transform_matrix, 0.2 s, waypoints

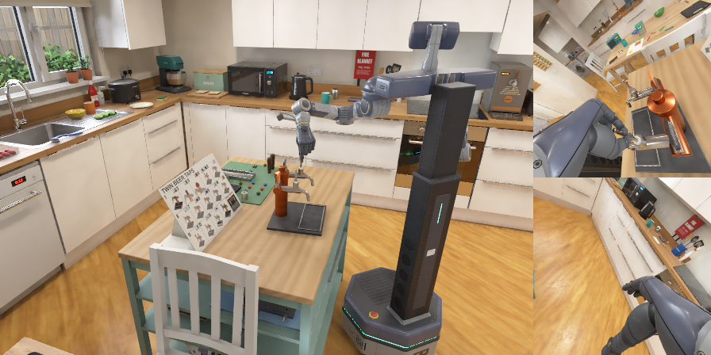R 330 -405 255, 0 0 -100, 100 0 0, 96, tips 15 -12 123, 21 106 124, 4 106 125, -13 107 122, -28 104 102. L 177 501 274, -4 0 -100, 97 -24 -4, 0, tips 16 -37 124, 16 -55 126, 6 -45 63, -10 -43 56, -22 -42 51. Base. Camera -1194 1183 877, 85 -32 -42, -35 -94 0
right matrix: 0.000 1.000 -0.002 0.330 1.000 0.000 0.001 -0.405 0.001 -0.002 -1.000 0.255; gripper: 0.096; thumb: 0.015 -0.012 0.123; index: 0.021 0.106 0.124; middle: 0.004 0.106 0.125; ring: -0.013 0.107 0.122; little: -0.028 0.104 0.102
left matrix: 0.242 0.970 -0.041 0.177 0.970 -0.242 0.003 0.501 -0.007 -0.041 -0.999 0.274; gripper: 0.000; thumb: 0.016 -0.037 0.124; index: 0.016 -0.055 0.126; middle: 0.006 -0.045 0.063; ring: -0.010 -0.043 0.056; little: -0.022 -0.042 0.051
base: 0.000 0.000 0.000

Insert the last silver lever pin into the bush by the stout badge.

right matrix: 0.000 1.000 -0.003 0.330 1.000 0.000 0.002 -0.405 0.002 -0.003 -1.000 0.255
left matrix: 0.241 0.970 -0.041 0.177 0.970 -0.241 0.004 0.502 -0.006 -0.041 -0.999 0.272; thumb: 0.017 -0.046 0.121; index: 0.018 -0.045 0.122; ring: -0.010 -0.042 0.056; little: -0.021 -0.042 0.051
